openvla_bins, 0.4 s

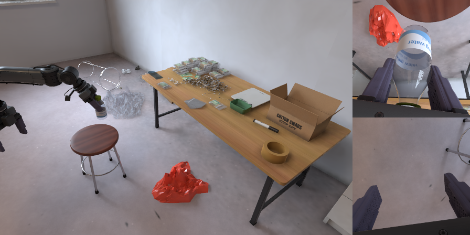R -622 82 820, -2 82 57, 23 -56 80, 94. L -400 -61 1138, 47 65 59, -22 -57 80, 51. Base. Camera 1155, 2 -82 -57

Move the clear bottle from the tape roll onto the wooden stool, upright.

128 128 128 128 128 128 255 75 177 153 128 126 127 131 128 128 128
